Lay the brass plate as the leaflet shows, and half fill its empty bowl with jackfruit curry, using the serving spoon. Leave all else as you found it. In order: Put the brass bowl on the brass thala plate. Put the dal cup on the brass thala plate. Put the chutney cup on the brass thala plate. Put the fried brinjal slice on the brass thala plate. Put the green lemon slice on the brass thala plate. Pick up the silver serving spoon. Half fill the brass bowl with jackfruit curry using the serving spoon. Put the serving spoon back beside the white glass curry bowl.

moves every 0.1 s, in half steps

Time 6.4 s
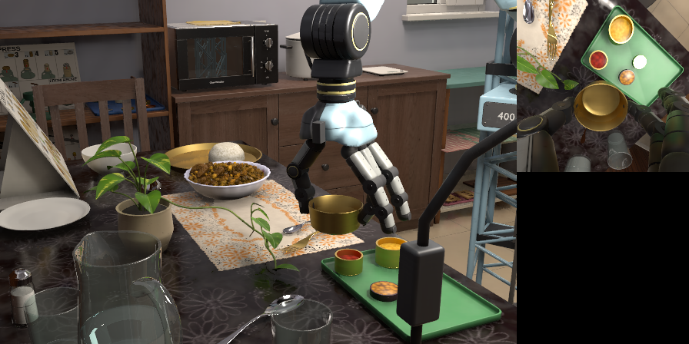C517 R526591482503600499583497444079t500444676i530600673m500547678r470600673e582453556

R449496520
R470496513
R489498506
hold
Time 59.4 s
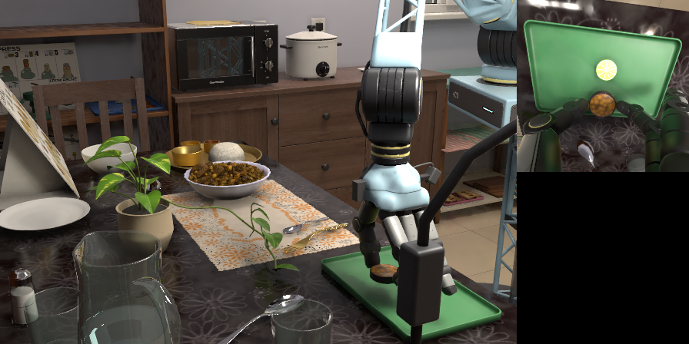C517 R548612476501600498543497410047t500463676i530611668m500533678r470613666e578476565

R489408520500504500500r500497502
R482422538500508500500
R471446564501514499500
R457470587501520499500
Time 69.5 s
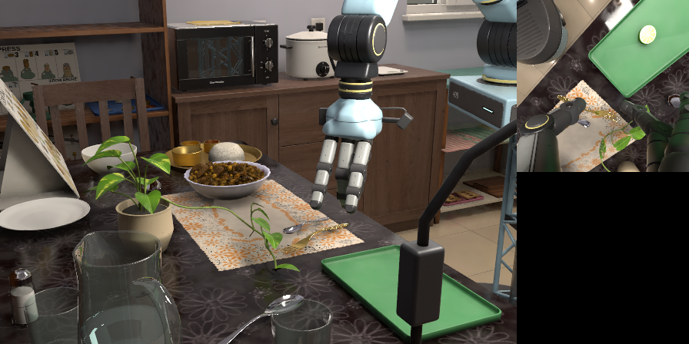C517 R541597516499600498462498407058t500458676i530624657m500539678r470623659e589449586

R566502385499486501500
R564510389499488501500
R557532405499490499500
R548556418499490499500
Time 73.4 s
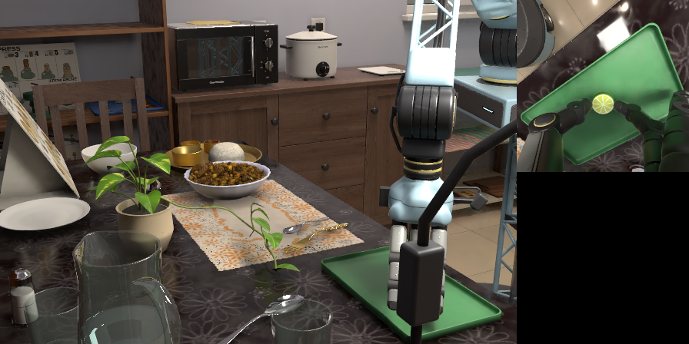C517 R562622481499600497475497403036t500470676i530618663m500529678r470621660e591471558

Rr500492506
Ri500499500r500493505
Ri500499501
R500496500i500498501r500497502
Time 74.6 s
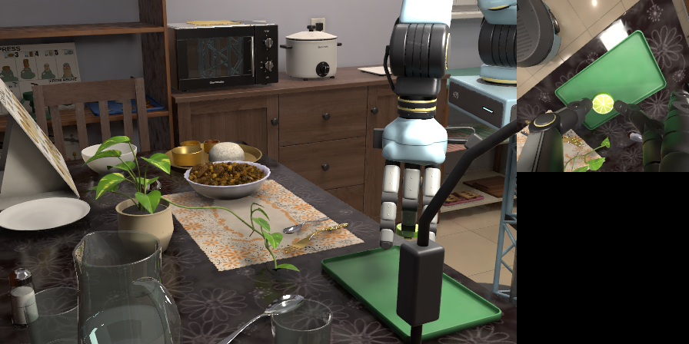C517 R558598488499600497473497404035t500470676i530616664m500529678r470611667e594455571

R450490608500510500500
R444496619501512499500
R444498625501512499500
R443500623501512499500
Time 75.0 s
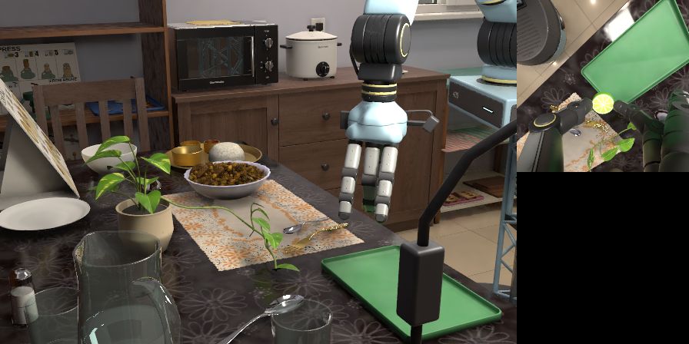C517 R547597512499600497466497406035t500470676i530616664m500529678r470611667e591448585

R444500625503512500500
R441500625503512500500
R443498623500512500500
R443500623500512500500
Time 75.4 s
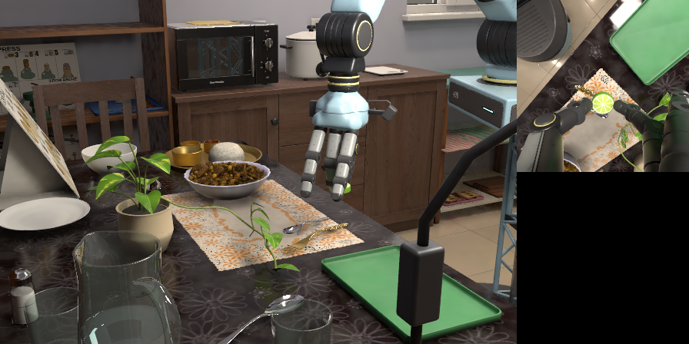C517 R535597539499600497457497410035t500470676i530616664m500529678r470611667e588443599

R444498625501514499500
R444500625501514499500
R444500625501512501500
R443500623501512501500
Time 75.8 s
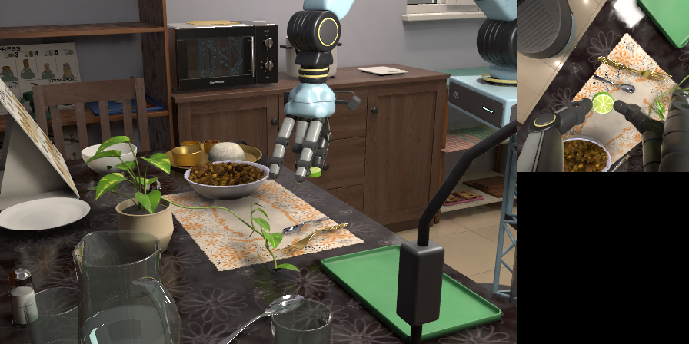C517 R523597565499600498449497414035t500470676i530616664m500529678r470611667e585441612

R441498622500512500500
R443500623500512500500
R443500626501512501500
R443500623503512500500
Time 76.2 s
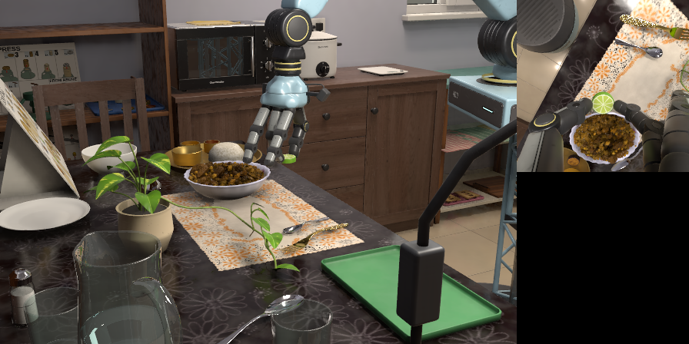C517 R511597591498600498442497419035t500470676i530616664m500529678r470611667e581442625

R443500623501512499500
R444500625500512500500
R444500625501512501500
R443500623501512501500
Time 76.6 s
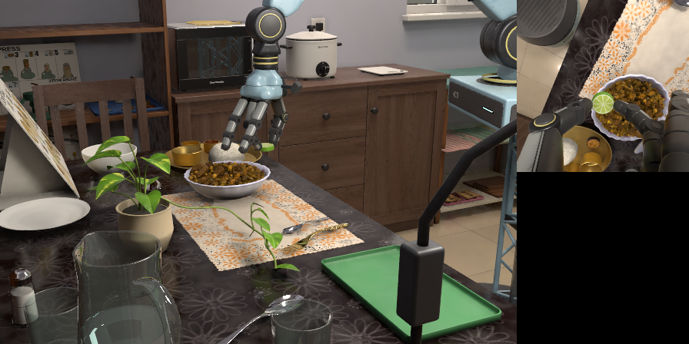C517 R498597618498600498435498424035t500470676i530616664m500529678r470611667e577444638

R441500622500512500500
R443504623500512500500
R446514621501512501500
R448528612501512501500
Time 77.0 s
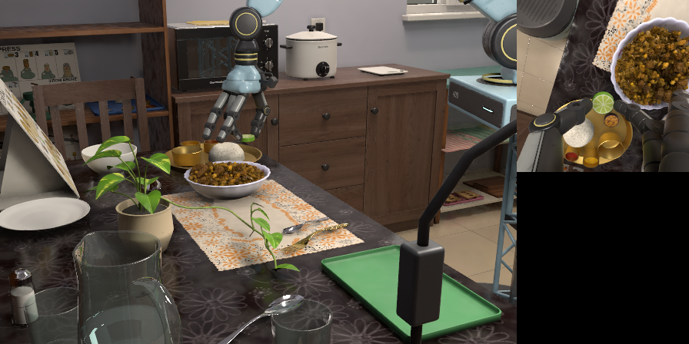C517 R486598643499600498428498430035t500470676i530616664m500529678r470611667e571450650

R457544592501510501500
R468552569501506501500
R482546544501504501500
R489530526
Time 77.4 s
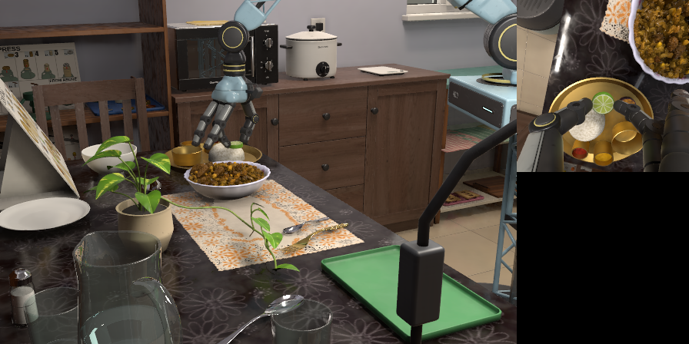C517 R479608659499600499425498434035t500470676i530616664m500529678r470611667e564459658

hold
R499502501
hold
hold
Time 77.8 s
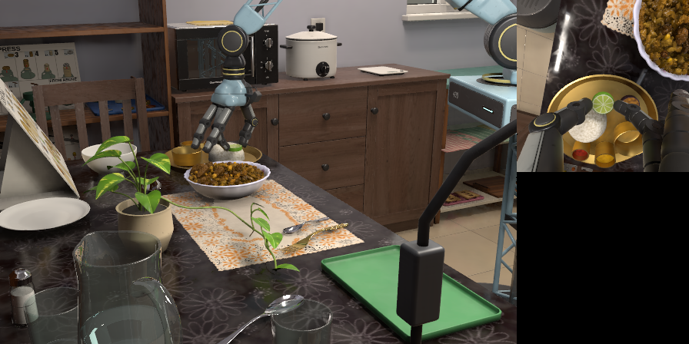C517 R478609660498600499425498434035t500470676i530616664m500529678r470611667e563460658

R499508499499500501500
R499520499
R500536500
R499544499
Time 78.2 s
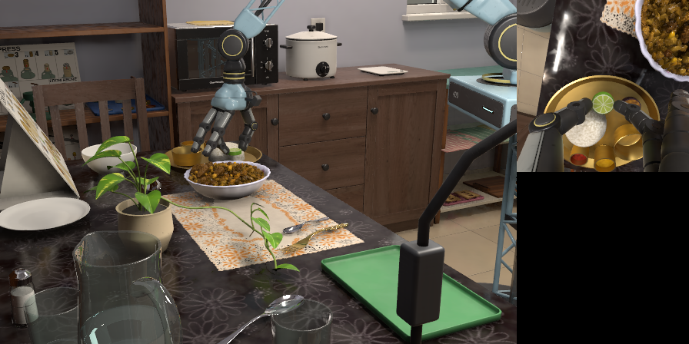C517 R478613660498600498425497434035t500470676i530616664m500529678r470611667e561463659

R499542499
R500534500
R501524501
R500516500
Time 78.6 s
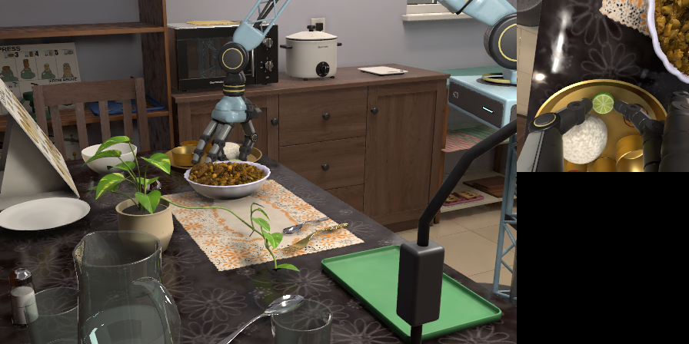C517 R478621660498600498425497434035t500470676i530616664m500529678r470611667e558467659

hold
hold
R500500500
hold
Rt500502500m500495499
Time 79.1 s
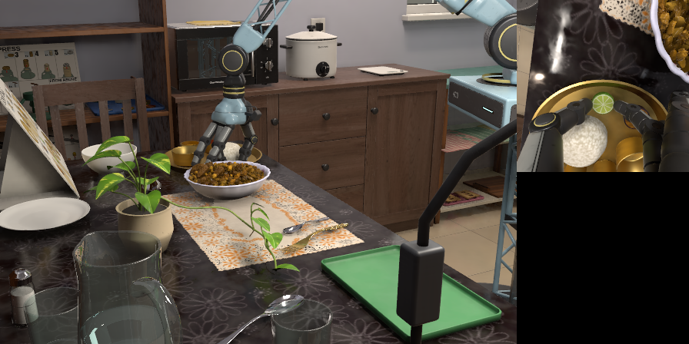C517 R478622660497600498425497434035t500470676i530616664m500529678r470611667e557468659

Rt500501500m500498500
Rt500500499m500501500
Rt500499500
Rm500501500
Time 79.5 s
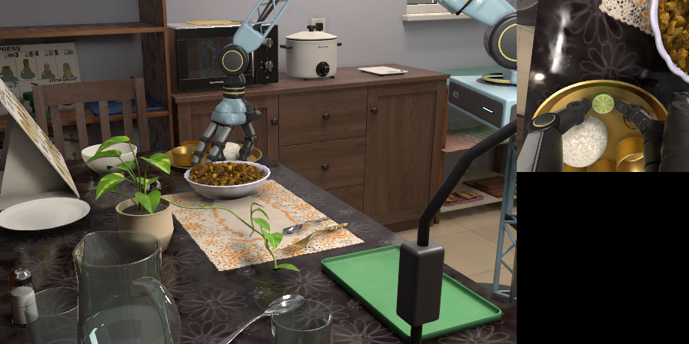C517 R478622660497600498425497434038t500469676i530616664m500530678r470611667e557468659

Rt500498500m500501500
Rt500497500m500503500
Rt500496500i500502498m500504500r500504497
Ri500505496r500509494
Rr500510492
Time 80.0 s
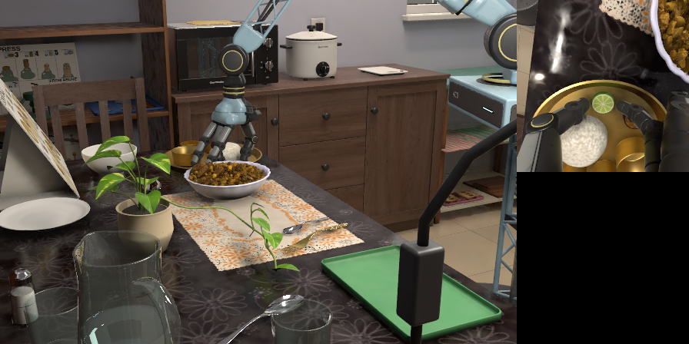C517 R478622660497600498425497434045t500466676i530616664m500533679r470616664e557468659

Ri500508493r500508494
Rr500504497
hold
Ri500504496r500503497
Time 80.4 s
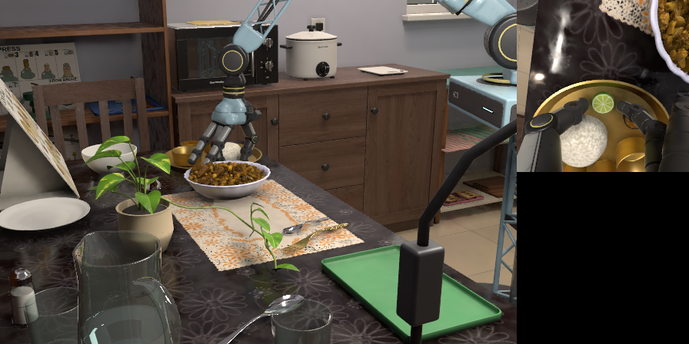C517 R478622660497600498425497434046t500465676i530622660m500534679r470623659e557468659

hold
hold
R500484500i500504496
R500466500
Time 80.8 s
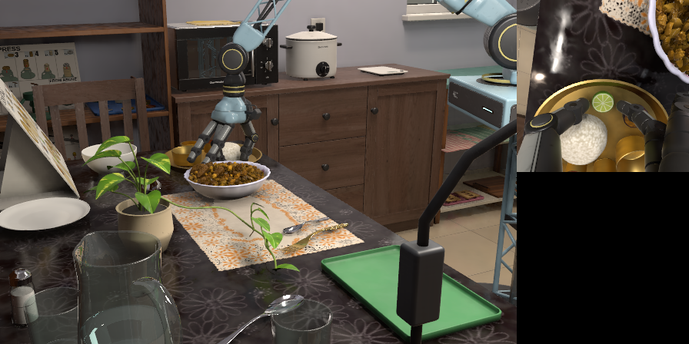C517 R478620660498600498425497434046t500465676i530622660m500534679r470624657e558467659

R500440500i500503497
R500428500
R500436500
R501456501
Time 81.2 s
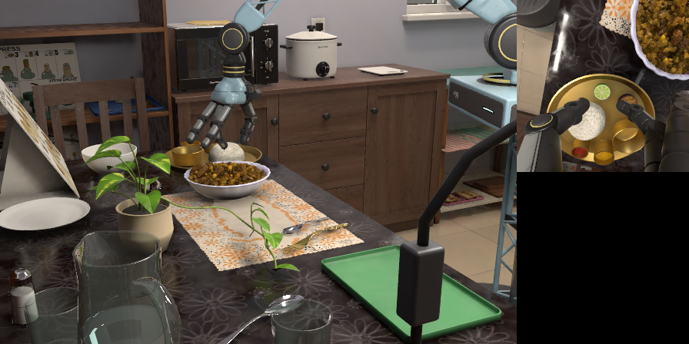C517 R478607660497600498425497434046t500465676i530621661m500534679r470624657e564460658

R500478500i500503497
hold
R500500500
Ri500503497
hold
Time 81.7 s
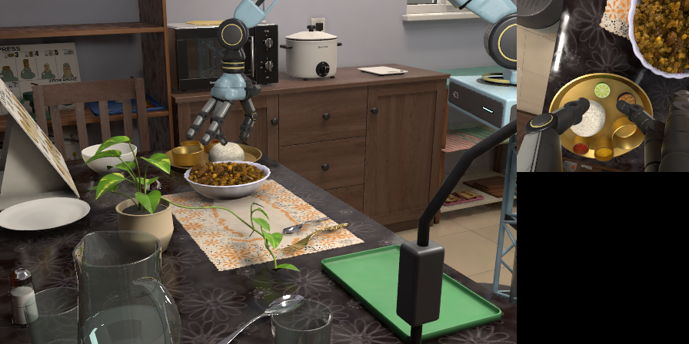C517 R478605660497600498425497434046t500465676i530619662m500534679r470624657e565458658

Ri500503497
Rt500497501i500502498m500502500r500499501
Rt500483505i500495503m500516503r500491507
Rt500463505i500489507m500530504r500479515
Rt500450499i500481511m500546500r500472518
